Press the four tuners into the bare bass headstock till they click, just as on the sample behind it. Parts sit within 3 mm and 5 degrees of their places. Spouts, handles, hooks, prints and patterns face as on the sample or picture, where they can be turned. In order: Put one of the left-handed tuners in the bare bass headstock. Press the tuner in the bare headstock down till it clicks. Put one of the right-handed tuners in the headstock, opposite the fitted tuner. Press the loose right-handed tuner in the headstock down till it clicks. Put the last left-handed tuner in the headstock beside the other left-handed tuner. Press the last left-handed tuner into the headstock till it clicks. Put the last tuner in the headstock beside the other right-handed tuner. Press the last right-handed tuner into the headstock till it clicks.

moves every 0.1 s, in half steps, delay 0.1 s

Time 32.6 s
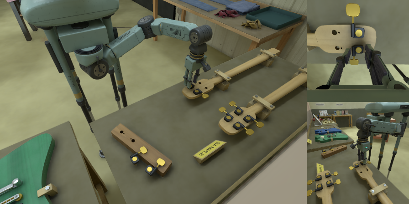C547 R544641411500600501416501446032e488599479

R500504500
R500506500
R500508500
R500514500
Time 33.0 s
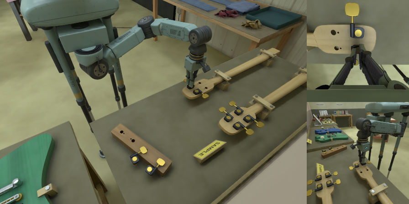C547 R544642411500600501416501446000e488600479

R500520500
R500522500
R500530500499500502500
R500536500
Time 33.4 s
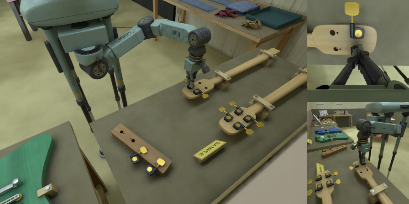C547 R544643411501600500416501446000e488601480

R500538500
R500540500
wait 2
R500516500
R499490497501498503540
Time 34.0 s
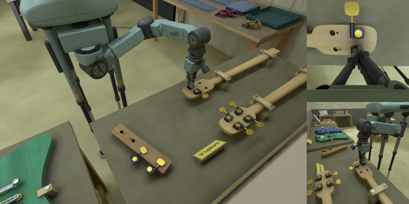C547 R544643411501600500416501446000e488601480

R493458489499490496540
R481432473498478487540
R460446441493468475540
R441476408485462466540
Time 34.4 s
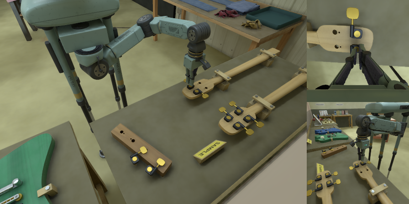C547 R541634407507600499423505436013e485594479

R430492394479458468533
R428494394474456477500e509492484
R429496392472454489500e532506464
R429500392470452501500e541504450
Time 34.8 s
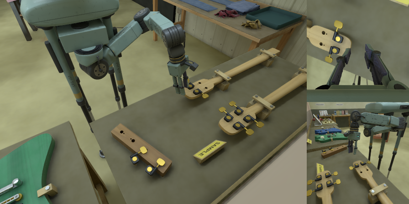C547 R526632385529595490448507415049e487591475

R426502393472452510500e550510434
R424504395472452514500e548506427
R426506393474450515500e545500418
R426508395476450518500e544506405
